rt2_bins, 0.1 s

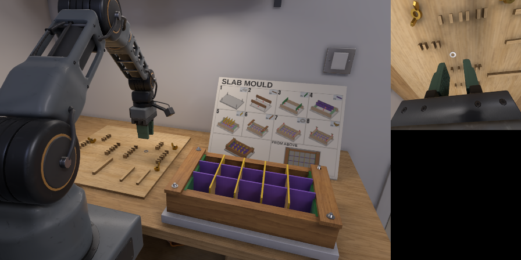R 590 94 88, 0 0 -100, -100 -4 0, 28. Base. Camera -173 -314 463, 88 26 -39, 29 -96 1

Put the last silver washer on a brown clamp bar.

0 129 130 123 128 128 128 179 128 128 128
